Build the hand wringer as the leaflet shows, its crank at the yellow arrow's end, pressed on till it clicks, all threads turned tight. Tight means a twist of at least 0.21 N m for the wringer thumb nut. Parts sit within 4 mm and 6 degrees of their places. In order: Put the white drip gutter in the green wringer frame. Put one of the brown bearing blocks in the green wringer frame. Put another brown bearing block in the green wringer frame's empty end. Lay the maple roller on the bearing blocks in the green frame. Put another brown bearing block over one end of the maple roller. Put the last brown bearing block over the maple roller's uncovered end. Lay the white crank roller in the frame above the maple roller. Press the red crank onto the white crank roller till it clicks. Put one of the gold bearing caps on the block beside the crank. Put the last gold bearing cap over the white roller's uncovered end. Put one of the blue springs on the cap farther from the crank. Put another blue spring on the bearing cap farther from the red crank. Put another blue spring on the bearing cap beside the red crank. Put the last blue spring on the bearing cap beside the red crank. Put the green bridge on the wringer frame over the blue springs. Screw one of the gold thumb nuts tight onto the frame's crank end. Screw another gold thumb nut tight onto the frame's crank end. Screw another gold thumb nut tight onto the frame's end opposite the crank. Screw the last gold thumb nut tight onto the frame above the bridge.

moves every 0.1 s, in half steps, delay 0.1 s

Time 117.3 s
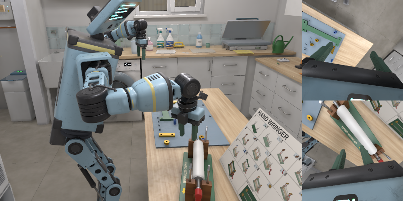C522 R537622452508599510577501437042e459575422 L484591665500600500467500594110e423563705

R489542615498536506500
R492534614499536504500
R487546615498536506500
R490540613498536506500
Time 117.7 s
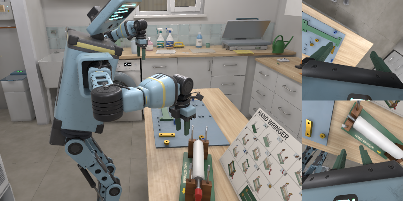C522 R535632477506600506558501418039e469575424 L484592665500600500467500594110e423563705

R490540613498536506500
R490540613498536506500
R489540615496536505500
R490540613496536505500
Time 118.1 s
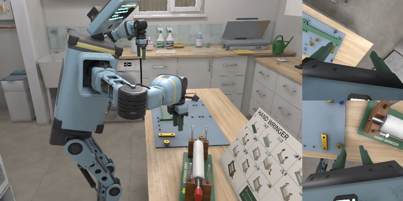C522 R532640501504600503534501406039e487577432 L484592665500600500467500594110e423563705

R488540611497536503500e593522575
R489538607499536504500e586520581
R491534595499532504500
R492532575499524504500
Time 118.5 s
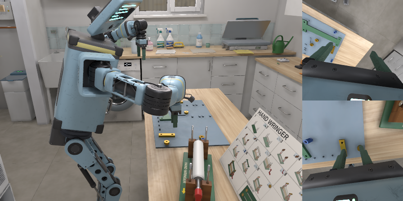C522 R530649525501600500509500400039e508582448 L484592665500600500467500594110e423563705

R496530546499514502500
R499530520500506500500
R501518504
R500506500
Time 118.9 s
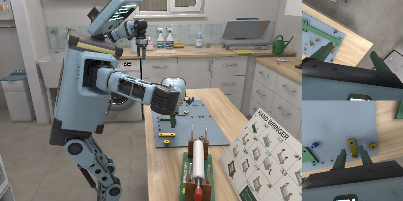C522 R529655534500600499499499400039e515587459 L484592665500600500467500594110e423563705

R500500500500500500500
hold
R499502502
R499514502
R501530502500502500500
